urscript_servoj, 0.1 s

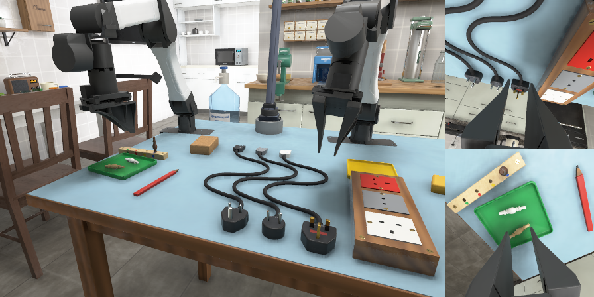R joints -5 28 74 78 88 23, 415 -307 104, 0 3 -100, 46 89 3, 29. L joints 18 16 93 41 89 8, 463 158 98, 46 -17 -87, 20 98 -9, 26. Camera 1005 95 275, -91 -25 -32, -26 97 -1
servoj([-0.0835, 0.4847, 1.2914, 1.3674, 1.5375, 0.3984]) # right
rq_move(157) # right
servoj([0.3169, 0.2861, 1.6267, 0.7170, 1.5539, 0.1462]) # left
rq_move(166) # left

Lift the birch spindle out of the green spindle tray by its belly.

servoj([-0.1076, 0.5009, 1.2910, 1.3592, 1.5376, 0.5244]) # right
servoj([0.4051, 0.2627, 1.7033, 0.5318, 1.5498, 0.1708]) # left
